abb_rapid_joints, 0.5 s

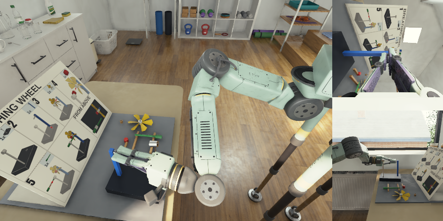R joints -20 113 -111 105 -153 110 26, 653 483 980, 100 10 1, -1 0 100, 3. Torso joints 570. Base. Camera 402 677 1405, 36 -65 -67, -88 -47 -1
MoveAbsJ [-20.4,113.0,-110.9,104.9,-152.6,109.6,25.7], vmax, fine, tool0;
g_MoveTo 3.5;
Set_torso [569.7];
Set_base [0.0,0.0,0.0];

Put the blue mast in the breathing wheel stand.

MoveAbsJ [-20.4,112.9,-111.0,104.9,-152.6,109.6,25.8], vmax, fine, tool0;
g_MoveTo 22.3;
Set_base [-0.2,-0.1,0.0];
